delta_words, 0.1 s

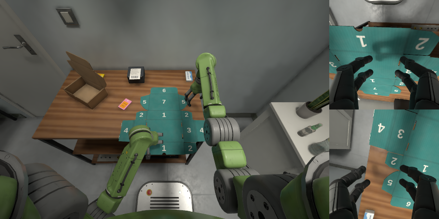R 183 621 476, 0 100 -7, -96 -1 -27, 77, tips 18 -49 147, 18 44 147, -18 45 147, -18 -43 147. L -66 693 272, 8 93 35, -100 8 1, 62, tips 18 44 147, 18 -34 147, -18 -34 147, -18 35 147. Base. Head 0 56. Camera 1544, 0 83 56, 100 0 0

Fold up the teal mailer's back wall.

R left 11 up 10 away 36 ccw 24 tipleft 2 close 5t500504500i500499500m500499500r500500500 L right 21 down 15 near 13 tipaway 4 cw 12 tipleft 3 close 12t500491500i500504500m500505500r500495500 B500500500 E500500
